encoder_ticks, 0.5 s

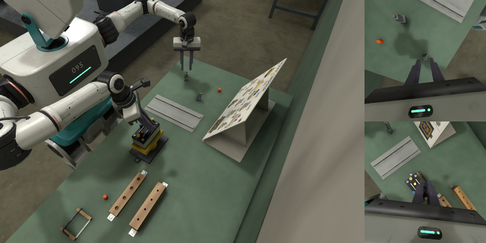R joints 113 20 -100 112 -86 67 48, 414 30 177, 25 25 -94, 71 -70 0, 12. L joints 116 101 -111 116 -92 96 -41, 310 485 94, 0 0 -100, -85 -53 0, 31. Torso joints 373. Base. Camera 781 -351 882, -31 52 -80, 86 52 1
3333,2281,914,3327,1074,2805,2591,12,3367,3193,780,3371,996,3137,1578,31,373,0,0,2048

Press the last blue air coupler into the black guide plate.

3333,2278,914,3339,1072,2803,2605,6,3367,3193,780,3372,995,3137,1578,31,373,0,0,2048
